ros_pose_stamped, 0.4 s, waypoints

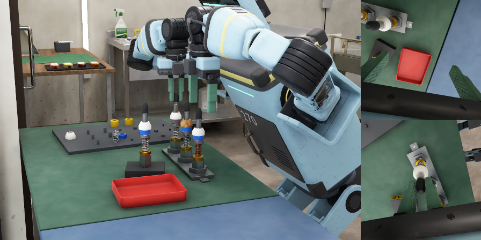R 348 -98 191, -1 0 -100, -98 20 1, 16. L 384 198 238, 0 0 -100, 0 100 0, 110. Base. Camera 882 1385 531, -34 -91 -25, -94 35 1
right_pose: {position: {x: 0.3481, y: -0.0978, z: 0.1909}, orientation: {x: 0.632, y: -0.775, z: -0.001, w: 0.003}}
right_gripper: {position: 0.0163}
left_pose: {position: {x: 0.3842, y: 0.1981, z: 0.2384}, orientation: {x: 0.001, y: -1.000, z: 0.000, w: 0.000}}
left_gripper: {position: 0.1100}
base: {forward: 0.0000, left: 0.0000, turn_left: 0.000}

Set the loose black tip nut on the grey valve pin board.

right_pose: {position: {x: 0.3511, y: -0.1042, z: 0.2059}, orientation: {x: 0.612, y: -0.791, z: -0.001, w: 0.003}}
right_gripper: {position: 0.0004}
left_pose: {position: {x: 0.3820, y: 0.1776, z: 0.2384}, orientation: {x: 0.001, y: -1.000, z: 0.000, w: 0.000}}
left_gripper: {position: 0.0700}
base: {forward: 0.0004, left: 0.0005, turn_left: 0.000}
